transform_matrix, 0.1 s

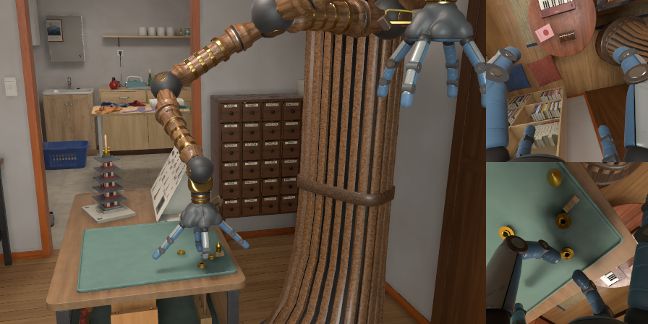R 544 -91 48, 0 0 -100, 50 86 0, 34, tips 0 -27 163, 146 0 158, 0 27 163, -143 0 160. L 473 564 607, 0 0 -100, 0 -100 0, 195, tips 0 110 179, 110 0 179, 0 -110 179, -110 0 179. Base. Camera 1467 983 721, -69 -67 -25, -70 72 1
right matrix: -0.863 0.504 -0.002 0.544 0.504 0.863 -0.001 -0.091 0.002 -0.002 -1.000 0.048; gripper: 0.034; thumb: 0.000 -0.027 0.163; index: 0.146 0.000 0.158; middle: 0.000 0.027 0.163; ring: -0.143 0.000 0.160
left matrix: 1.000 0.000 -0.001 0.473 0.000 -1.000 0.000 0.564 -0.001 0.000 -1.000 0.607; gripper: 0.195; thumb: 0.000 0.110 0.179; index: 0.110 0.000 0.179; middle: 0.000 -0.110 0.179; ring: -0.110 0.000 0.179
base: 0.000 0.000 0.000

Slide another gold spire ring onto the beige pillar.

right matrix: -0.865 0.502 -0.001 0.543 0.502 0.865 0.002 -0.091 0.002 0.002 -1.000 0.026; gripper: 0.035; ring: -0.147 0.000 0.157
left matrix: 1.000 0.000 0.000 0.473 0.000 -1.000 0.000 0.564 0.000 0.000 -1.000 0.607
